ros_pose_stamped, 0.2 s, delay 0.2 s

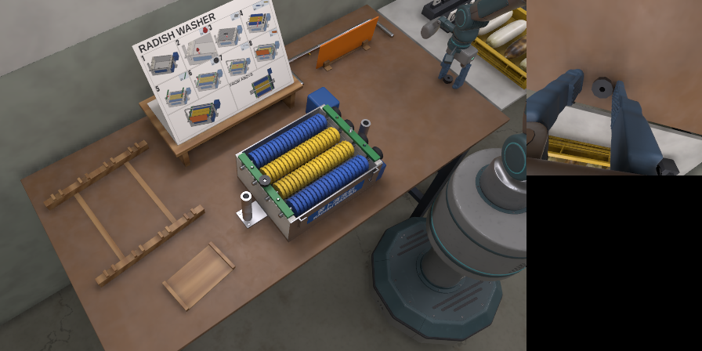R 474 -124 16, -1 0 -100, 98 18 -1, 48. Base. Camera -240 927 1172, 46 -23 -86, -44 -90 0
pose: {position: {x: 0.4742, y: -0.1243, z: 0.0164}, orientation: {x: -0.640, y: -0.768, z: 0.003, w: 0.001}}
gripper: {position: 0.0481}
base: {forward: 0.0000, left: 0.0000, turn_left: 0.000}

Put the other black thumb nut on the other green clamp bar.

pose: {position: {x: 0.4724, y: -0.1243, z: 0.0144}, orientation: {x: -0.640, y: -0.768, z: 0.002, w: 0.001}}
base: {forward: 0.0000, left: -0.0002, turn_left: 0.000}
